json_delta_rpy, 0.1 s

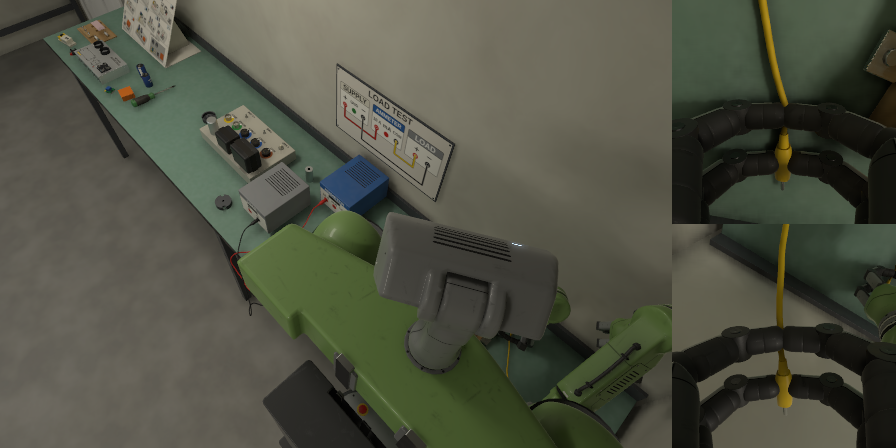R 520 -245 300, 36 -4 -93, -47 86 -22, 0, tips 19 -5 130, 18 5 130, -18 9 129, -18 -10 129. L 516 -76 -4, -2 6 -100, -34 94 7, 0, tips 18 5 129, 18 -6 129, -18 -10 129, -18 10 129. Base. Camera -167 -44 1245, 38 41 -83, 74 -67 0

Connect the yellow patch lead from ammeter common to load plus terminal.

{"left": {"position": {"x": -0.2, "y": 0.2, "z": 4.0}, "thumb": {"thumb_x": 0.5, "thumb_y": -0.2, "thumb_z": 1.3}, "index": {"index_x": 0.0, "index_y": -0.3, "index_z": 1.4}, "ring": {"ring_x": 0.0, "ring_y": 0.2, "ring_z": 1.0}}}
